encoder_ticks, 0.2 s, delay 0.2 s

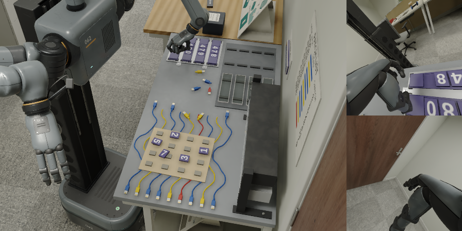R joints 83 144 -68 113 -84 76 -142, 359 -518 482, 0 0 -100, 71 -71 0, 96, tips 17 -13 122, 29 106 123, 6 107 125, -18 107 121. L joints 11 107 -62 108 126 -65 -145, 199 503 54, -1 3 -100, 67 74 1, 23, tips 17 -19 108, 26 -73 109, 6 -43 73, -13 -40 65. Torso joints 732. Base. Camera 902 -932 1296, -31 61 -73, 89 45 -1
2987,3687,1275,3339,1087,2914,428,96,17,-13,122,29,106,123,6,107,125,-18,107,121,2176,3268,1340,3277,3487,1310,395,23,17,-19,108,26,-73,109,6,-43,73,-13,-40,65,732,0,0,2048

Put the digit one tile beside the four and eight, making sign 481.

2987,3687,1274,3339,1087,2914,427,96,17,-13,122,29,106,124,6,107,125,-18,107,121,2207,3251,1381,3359,3608,1488,729,23,18,-19,108,26,-73,109,6,-43,75,-13,-40,66,732,0,0,2048
